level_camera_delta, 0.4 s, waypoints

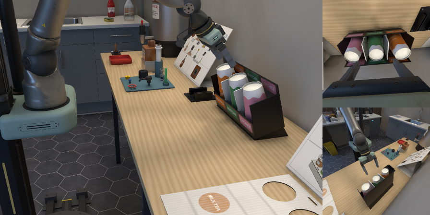R 212 270 1043, 58 80 15, -24 0 97, 94. Camera 502, 0 39 92, 100 0 0

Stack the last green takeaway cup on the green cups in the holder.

R447495487495500519506
